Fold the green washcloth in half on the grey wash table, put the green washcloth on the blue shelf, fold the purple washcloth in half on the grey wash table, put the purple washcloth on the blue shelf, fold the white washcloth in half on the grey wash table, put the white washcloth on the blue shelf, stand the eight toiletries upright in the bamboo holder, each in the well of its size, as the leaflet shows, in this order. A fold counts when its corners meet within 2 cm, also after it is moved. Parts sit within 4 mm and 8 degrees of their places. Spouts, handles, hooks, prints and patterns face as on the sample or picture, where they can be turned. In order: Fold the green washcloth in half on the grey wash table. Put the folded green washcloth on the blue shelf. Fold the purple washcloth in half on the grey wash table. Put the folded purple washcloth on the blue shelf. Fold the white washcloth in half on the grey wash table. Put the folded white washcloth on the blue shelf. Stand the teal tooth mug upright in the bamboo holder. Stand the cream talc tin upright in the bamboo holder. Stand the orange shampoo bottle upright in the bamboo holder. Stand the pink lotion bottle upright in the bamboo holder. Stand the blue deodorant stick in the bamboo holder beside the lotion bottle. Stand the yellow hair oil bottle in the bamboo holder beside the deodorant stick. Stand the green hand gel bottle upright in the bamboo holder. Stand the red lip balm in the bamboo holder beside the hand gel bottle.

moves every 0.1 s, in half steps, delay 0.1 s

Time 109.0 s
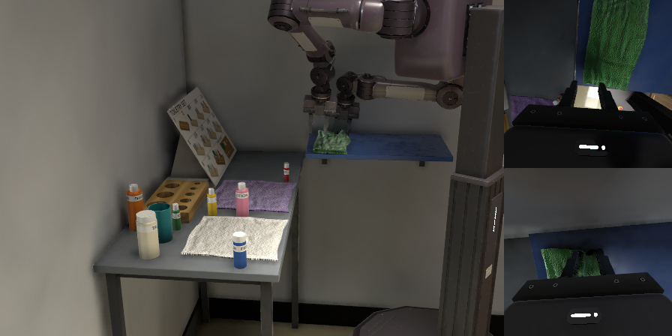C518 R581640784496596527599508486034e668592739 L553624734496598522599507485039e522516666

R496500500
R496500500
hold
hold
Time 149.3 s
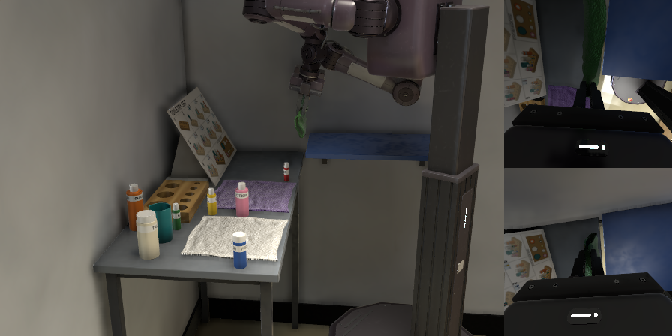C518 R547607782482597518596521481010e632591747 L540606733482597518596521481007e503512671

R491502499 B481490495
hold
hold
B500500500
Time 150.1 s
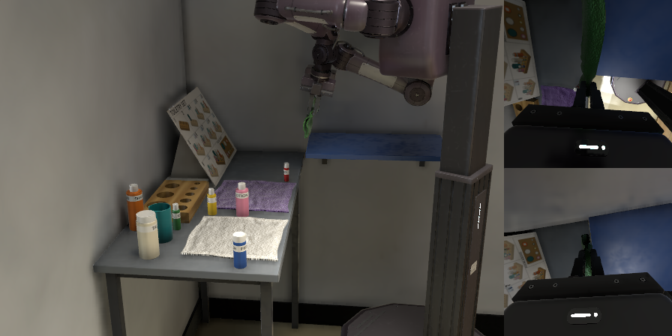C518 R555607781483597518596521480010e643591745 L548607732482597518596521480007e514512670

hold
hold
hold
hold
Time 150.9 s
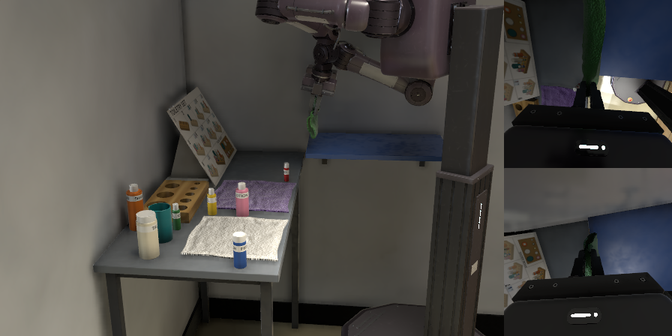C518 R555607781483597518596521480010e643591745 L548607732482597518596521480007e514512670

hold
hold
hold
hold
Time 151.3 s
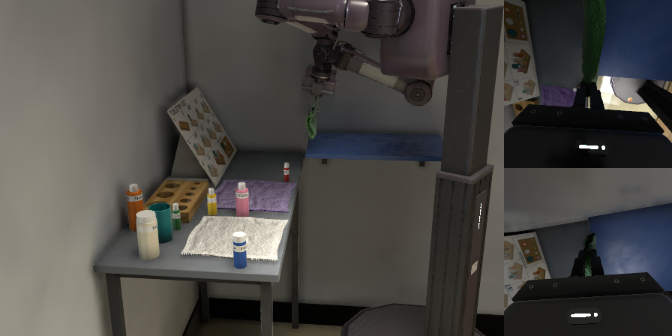C518 R555607781483597518596521480010e643591745 L548607732483597518596521480007e514512670

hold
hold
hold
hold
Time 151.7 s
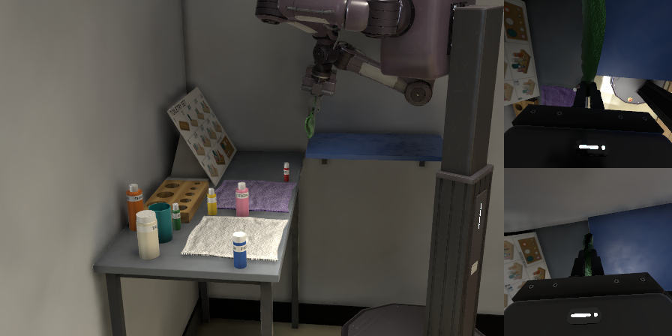C518 R555607781483597518596521480010e643591745 L548607732482597518596521480007e514512670

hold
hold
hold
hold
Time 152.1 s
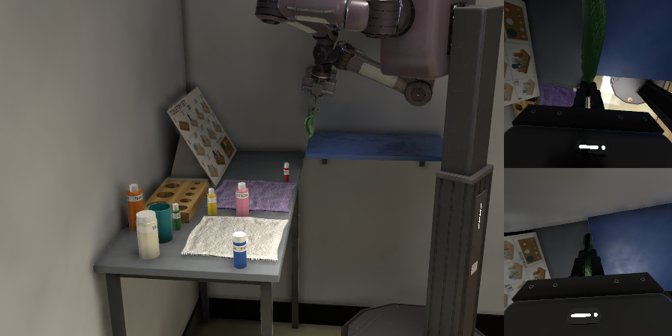C518 R555607781483597518596521480010e643591745 L548607732482597518596521480007e514512670

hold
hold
R502500501 L503500502
R504504505503498499500 L504504505503498499500
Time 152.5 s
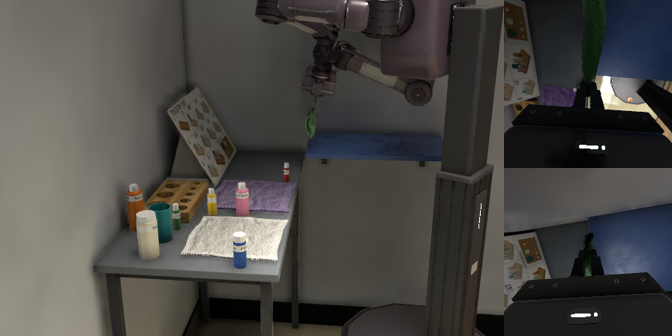C518 R555607781483597518596521480010e643591745 L548607732482597518596521480007e514512670

R504508509504496498500 L507508509504498498500
R505512512505496496500 L507510511506498497500
R506514513506496497500 L511512513506496497500
R508514514506496497500 L511516513505496496500
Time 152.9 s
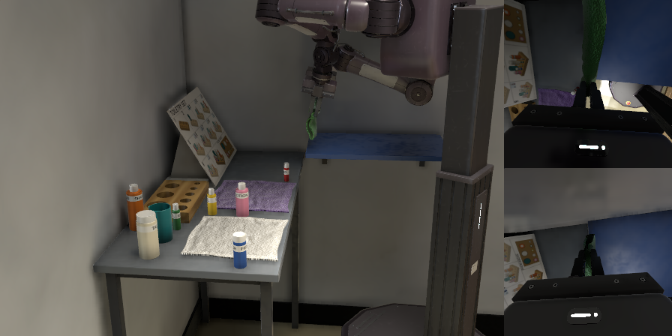C518 R556609784484597521597519483010e644590746 L549609735484596521596520483007e514514670

R507514511504498498500 L510516511505498496500
R505516508504498498500 L509516508504498498500
R507516504502498497500 L511516502502498497500
R509516501 L512516500
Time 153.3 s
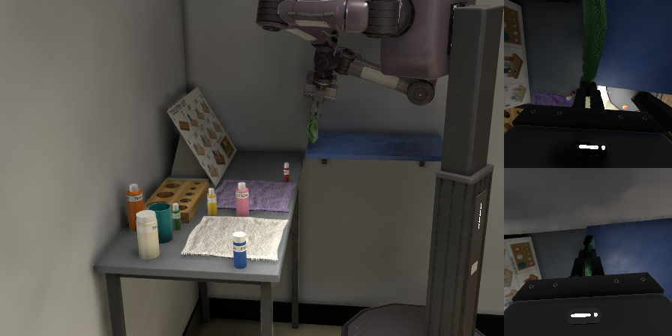C518 R557613786486596523597518486010e646590747 L551613737486596523597518485007e514517671

R511516497499500497500 L513516498501500498500
R515518495 L516518496499500497500
R519518495499500497500 L517518494499500497500
R521520496499500497500 L519520495500500496500
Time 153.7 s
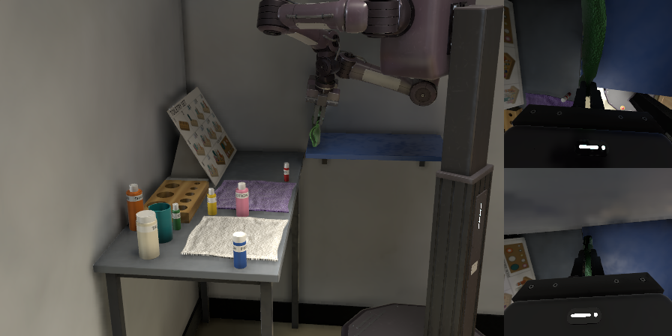C518 R560618786488597523598515486010e649591746 L554618737488597523598516485007e515521673

R521520496499502497500 L521522496
R522522494499502497500 L522522494499500497500
R525524494499500497500 L526524495499500497500e508514514
R529526494 L528526496e509514517
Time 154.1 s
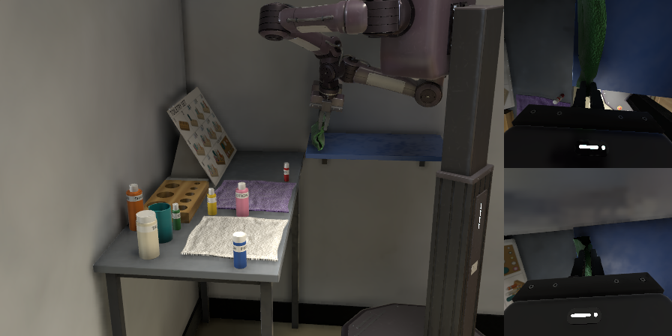C518 R565623785490597522598513485010e653592744 L559623736490597522598513485007e516525675

R532528493502500497500 L531528495499500497500
R531528495 L530528492499500497500
R528524496499500497500 L529524494
R527522493 L527522493500500496500
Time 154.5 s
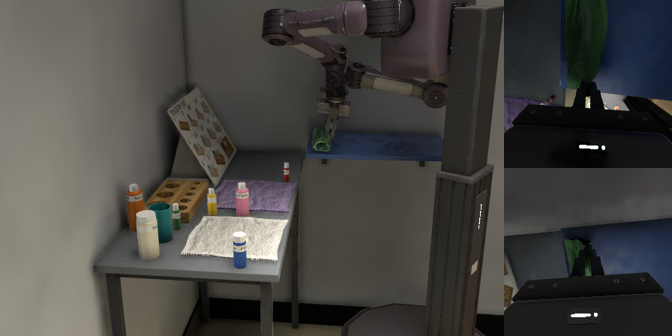C518 R570629784492597523598511485010e658592743 L564629735492597522598512485007e518528678

R526520492499500497500 L526520495
R526520495 L527520493
R528520496499500497500 L527520493501500498500
R528520496 L526520495499500497500
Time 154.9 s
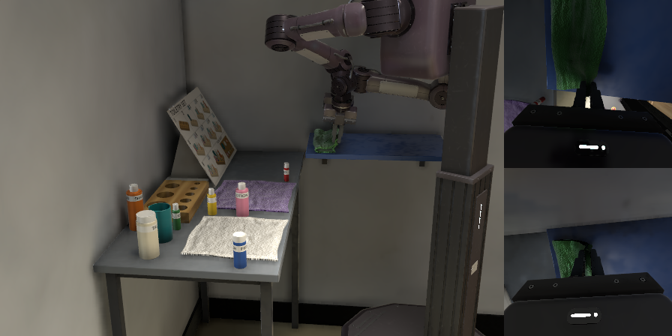C518 R577634783494597522598509485010e664593740 L571634734494597522598510485007e520534680

R527518493501500498500 L526518495499500497500
R525516494501500498500 L525516494
R522514494499500497500 L522514494501500498500
R517512494 L519510495499500497500e508504510
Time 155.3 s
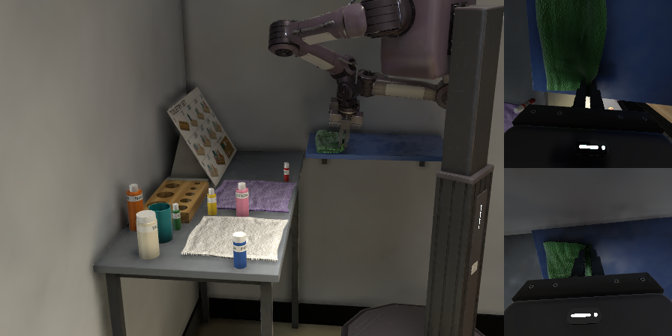C518 R582638782495597522599508485010e668593738 L576638733495597522599509485007e522537682

R512508495 L515508495
R508504498 L508504498
L504502498
R502500497
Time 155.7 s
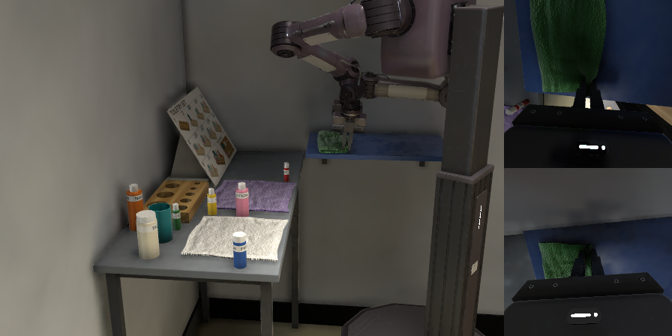C518 R584639782496598522599508485010e670592737 L578639733496598521599508485007e524538684

L502500497
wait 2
R501500498 L501500498
R501502498501500498510 L501502498500500500508
R501502498501500498506 L499504497
R498500499500500500511 L498502499501500498513
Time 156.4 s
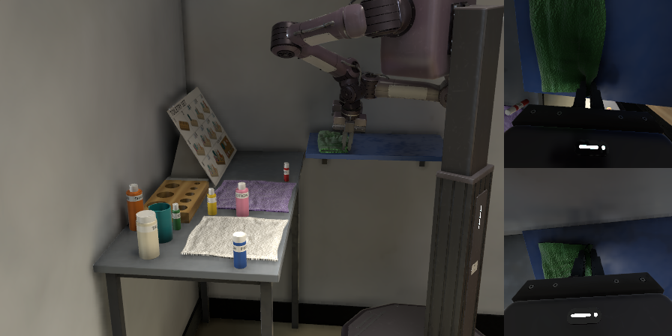C518 R584640782496598522599507485010e670592737 L578640733496598521599508485007e524538684

L497500498
R497500498500500500506 L497500498500500500518
L497500498
R498498499500500500506 L497500501500500500505
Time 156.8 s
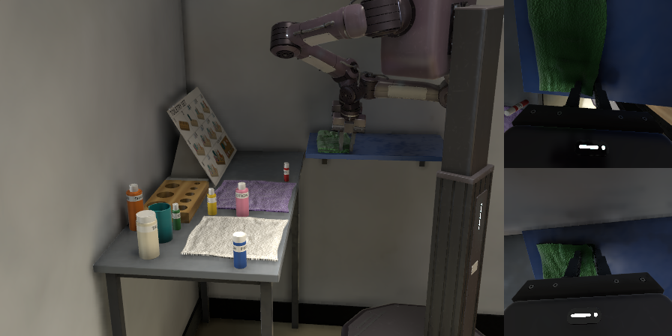C518 R584640782496598522599507485026e669592737 L578640733496598522599507485025e523538683

R498498499
R497500498500500500505 L498500499502500501505
R497500498 L497500498
R498500499502500501505 L497500498500500500505
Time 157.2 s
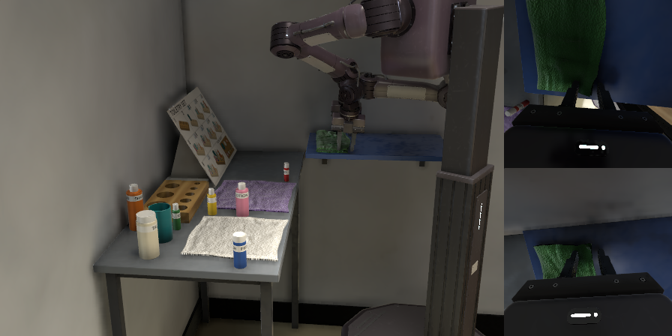C518 R583640782497598521599507485037e669593737 L577640733496598522599507485035e523538683

R498500499
R498500499500500500500 L498500499
hold
hold
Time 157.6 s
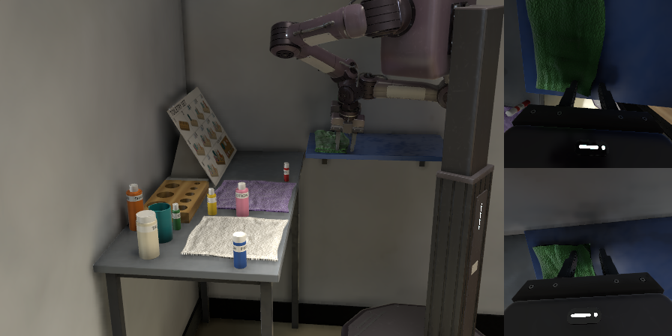C518 R583640782496598522599507485042e668593737 L577640733496598522599507485040e523538683

L499498497
hold
R499498497500500500503 L501498498500500500503
R499494497 L501494498
R499488497500500500506 L500490496500500500506
